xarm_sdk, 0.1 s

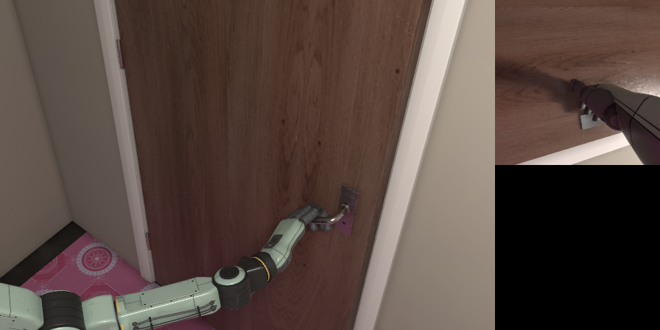R 326 -830 913, 10 -84 -53, 84 -22 50, 0, tips 79 114 95, 31 97 126, 7 101 133, -17 95 126. Camera -595 -552 2200, 67 -8 -73, -10 -99 1
arm.set_servo_cartesian([325.9, -829.7, 912.6, 136.5, 43.1, 42.4])
arm.set_gripper_position(0)
arm.move_thumb(79.5, 114.3, 95.5)
arm.move_index(30.7, 97.2, 125.8)
arm.move_middle(7.0, 101.4, 132.6)
arm.move_ring(-17.3, 94.8, 126.4)

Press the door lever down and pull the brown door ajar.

arm.set_servo_cartesian([307.8, -800.7, 911.0, 136.0, 40.5, 39.1])
arm.move_thumb(79.6, 114.3, 94.9)
arm.move_index(29.8, 96.2, 125.8)
arm.move_middle(6.0, 101.4, 133.6)
arm.move_ring(-17.3, 92.7, 126.4)
